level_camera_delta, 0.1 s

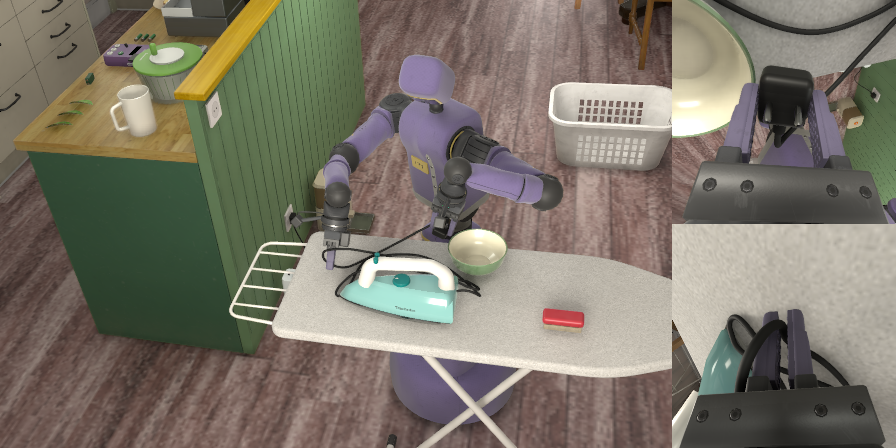R -133 1282 1486, -19 89 -41, 9 44 90, 5. L 149 1207 1509, -20 98 9, -86 -22 47, 36. Camera 2194, -6 61 79, 100 9 0

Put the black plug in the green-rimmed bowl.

R500500500500500500499 L522497491500473500493
